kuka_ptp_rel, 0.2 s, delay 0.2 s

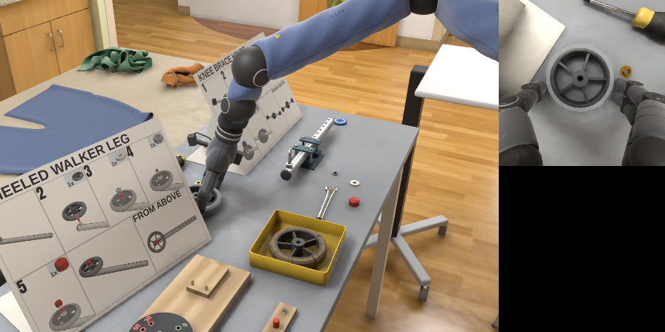R joints 105 24 -117 94 -54 1 -140, 892 -35 847, 27 17 -95, 50 -86 -1, 120, tips 0 -75 177, 15 67 178, -15 68 177. Torso joints 603. Base. Camera 116 740 1585, 55 -66 -51, -77 -64 1

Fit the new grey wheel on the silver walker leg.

PTP_REL {A1 0.13, A2 0.01, A3 0.06, A4 0.02, A5 -0.11, A6 0.12, A7 0.03}
GRIP(97.4)
SET_index({index_x 0.0, index_y -4.1, index_z 0.1})
SET_middle({middle_x 0.0, middle_y -1.1, middle_z 0.5})
